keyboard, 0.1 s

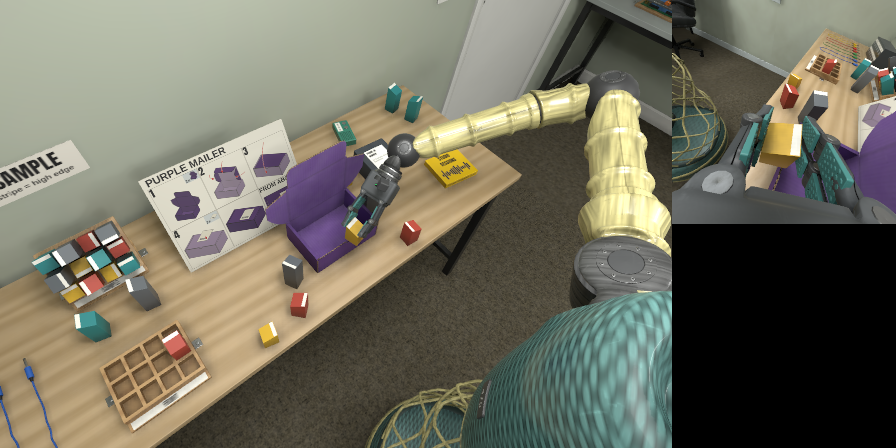R 88 869 581, -50 57 -65, -79 0 61, 39. Base. Camera 1053, 3 83 56, 100 -4 0

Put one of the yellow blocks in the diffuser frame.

> a12 r7 s9 e3 x9
